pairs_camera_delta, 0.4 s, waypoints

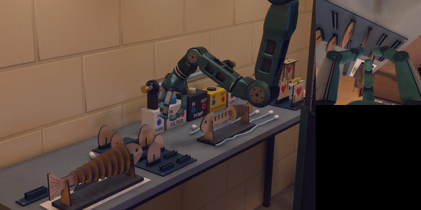R 35 39 1857, -24 97 7, 66 21 -72, 22, tips 0 -20 153, 16 9 152, -17 10 153. Base. Camera 711, 0 -96 -29

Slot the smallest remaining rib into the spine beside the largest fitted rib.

position x=-32 y=+37 z=-16 rotation rx=-0.5 ry=-7.7 rz=-1.2 grip=+1 thumb thumb_x=+0 thumb_y=+0 thumb_z=+0 index index_x=+0 index_y=+0 index_z=+0 middle middle_x=+0 middle_y=+0 middle_z=-1 | base forward=+0 left=+0 turn_left=+0.0
